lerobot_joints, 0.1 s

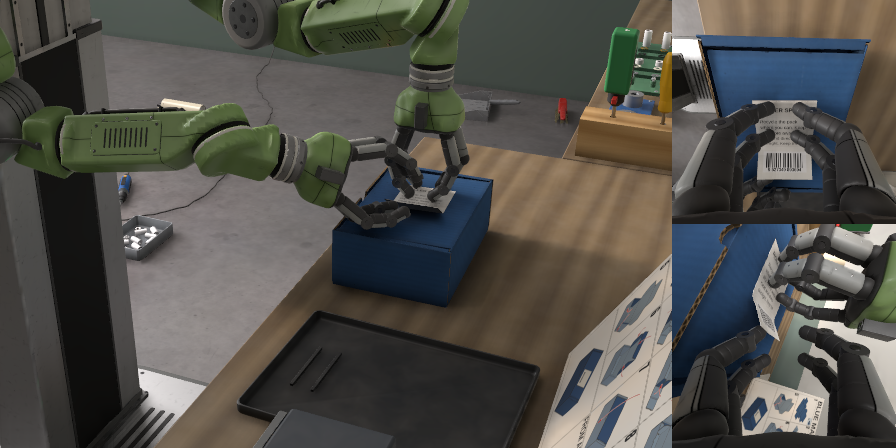R joints -8 -42 43 96 55 -47 -45, 501 -25 880, 75 55 -37, 18 37 91, 36, tips 19 -27 147, 18 25 147, -18 24 147, -18 -24 147. L joints -17 -7 68 47 51 -136 -112, 508 69 847, 1 -1 -100, 100 1 1, 18, tips 19 16 146, 18 -18 147, -18 -18 147, -18 16 146. Torso joints 674. Base. Camera 835 -1090 1409, -33 82 -46, 93 38 1
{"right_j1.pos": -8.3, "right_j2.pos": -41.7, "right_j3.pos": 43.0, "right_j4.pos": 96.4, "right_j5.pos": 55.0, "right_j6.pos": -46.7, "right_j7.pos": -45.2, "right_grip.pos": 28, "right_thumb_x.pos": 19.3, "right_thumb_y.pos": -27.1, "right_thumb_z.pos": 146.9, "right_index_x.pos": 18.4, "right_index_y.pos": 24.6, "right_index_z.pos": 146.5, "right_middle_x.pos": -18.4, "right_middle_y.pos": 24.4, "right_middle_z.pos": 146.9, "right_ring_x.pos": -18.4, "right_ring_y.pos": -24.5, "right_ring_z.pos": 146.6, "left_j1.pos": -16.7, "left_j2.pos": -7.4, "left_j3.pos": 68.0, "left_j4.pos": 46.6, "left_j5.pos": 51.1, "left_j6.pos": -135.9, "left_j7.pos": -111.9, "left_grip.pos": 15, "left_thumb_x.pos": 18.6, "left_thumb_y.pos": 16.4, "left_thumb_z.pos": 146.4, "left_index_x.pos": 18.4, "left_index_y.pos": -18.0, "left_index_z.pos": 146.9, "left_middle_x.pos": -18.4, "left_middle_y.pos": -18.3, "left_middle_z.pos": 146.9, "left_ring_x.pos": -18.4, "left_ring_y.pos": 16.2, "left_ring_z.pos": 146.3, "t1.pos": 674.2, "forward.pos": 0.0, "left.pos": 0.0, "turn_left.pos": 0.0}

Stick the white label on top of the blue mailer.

{"right_j1.pos": -5.5, "right_j2.pos": -41.9, "right_j3.pos": 43.0, "right_j4.pos": 97.1, "right_j5.pos": 57.9, "right_j6.pos": -49.5, "right_j7.pos": -46.9, "right_grip.pos": 24, "right_thumb_x.pos": 18.8, "right_thumb_y.pos": -21.4, "right_thumb_z.pos": 145.7, "right_index_x.pos": 18.4, "right_index_y.pos": 24.0, "right_index_z.pos": 146.5, "right_middle_x.pos": -18.4, "right_middle_y.pos": 23.8, "right_middle_z.pos": 147.2, "right_ring_x.pos": -18.4, "right_ring_y.pos": -24.6, "right_ring_z.pos": 146.1, "left_j1.pos": -16.5, "left_j2.pos": -7.2, "left_j3.pos": 67.1, "left_j4.pos": 46.4, "left_j5.pos": 50.7, "left_j6.pos": -135.3, "left_j7.pos": -112.3, "left_grip.pos": 17, "left_thumb_x.pos": 19.1, "left_thumb_y.pos": 18.9, "left_thumb_z.pos": 147.7, "left_index_x.pos": 18.4, "left_index_y.pos": -18.0, "left_index_z.pos": 146.3, "left_middle_x.pos": -18.4, "left_middle_y.pos": -17.3, "left_middle_z.pos": 147.4, "left_ring_x.pos": -18.4, "left_ring_y.pos": 20.8, "left_ring_z.pos": 147.8, "t1.pos": 673.8, "forward.pos": -0.1, "left.pos": 0.1, "turn_left.pos": 0.0}
